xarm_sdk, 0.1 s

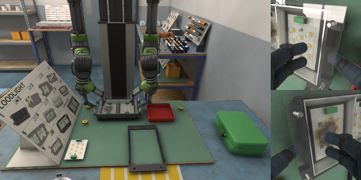R 429 -77 829, 0 51 -86, 0 86 51, 31, tips 0 -27 145, 12 21 146, -12 21 145. L 429 118 830, 1 -51 -86, 0 86 -51, 29, tips 0 26 145, 12 -21 146, -12 -20 145. Base. Camera 1183 70 1347, -87 4 -50, 5 100 1
right.set_servo_cartesian([429.3, -77.3, 829.4, 149.5, 0.0, 179.9])
right.set_gripper_position(210)
right.move_thumb(0.0, -27.4, 145.1)
right.move_index(11.5, 21.0, 145.7)
right.move_middle(-11.5, 20.7, 145.4)
left.set_servo_cartesian([429.0, 117.6, 829.7, -149.2, 0.2, -179.6])
left.set_gripper_position(196)
left.move_thumb(0.0, 26.0, 145.1)
left.move_index(11.5, -20.5, 145.6)
left.move_middle(-11.5, -19.9, 145.1)
base.move(0.0, 0.0, 0.0)

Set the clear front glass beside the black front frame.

right.set_servo_cartesian([429.1, -76.4, 840.8, 150.1, 0.0, 180.0])
right.set_gripper_position(109)
right.move_thumb(0.0, -15.4, 141.8)
right.move_index(11.5, 14.6, 144.2)
right.move_middle(-11.5, 15.1, 144.3)
left.set_servo_cartesian([429.0, 116.7, 841.1, -149.7, 0.3, -179.6])
left.set_gripper_position(97)
left.move_thumb(0.0, 13.2, 141.4)
left.move_index(11.5, -14.0, 144.1)
left.move_middle(-11.5, -15.0, 144.0)
base.move(0.1, 0.0, 0.0)
